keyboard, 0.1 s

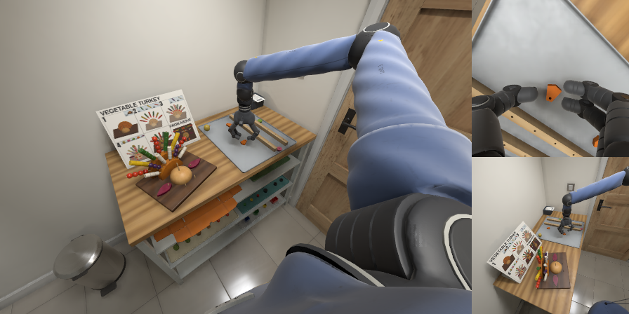R 44 605 779, 1 100 -2, -95 1 31, 37, tips 0 -30 158, 15 29 160, -15 29 160. Base. Camera 666, 0 69 72, 100 0 0

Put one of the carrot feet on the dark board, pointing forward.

> d1 f3 w5
